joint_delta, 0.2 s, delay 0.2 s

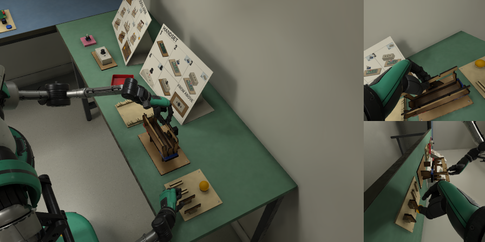R joints 8 50 -8 93 103 -47 -116, 535 -297 64, 74 10 -66, 1 99 16, 7, tips 15 31 124, 15 63 125, 7 43 74, -10 40 66, -21 39 60. L joints 60 11 -46 80 28 -76 50, 622 -13 180, 5 -25 -97, -100 -1 -5, 0, tips 15 -40 124, 23 -54 125, 7 -54 125, -10 -43 56, -22 -42 50. Torso joints 326. Base. Camera 183 -857 1266, 35 56 -75, 87 -49 4

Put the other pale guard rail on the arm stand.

R500500500500500500500501t500500500i500500500m500500500r500500500l500500500 L491505502502506515488500t502489496i499506498m499507496r500501500l501501500 B500500500
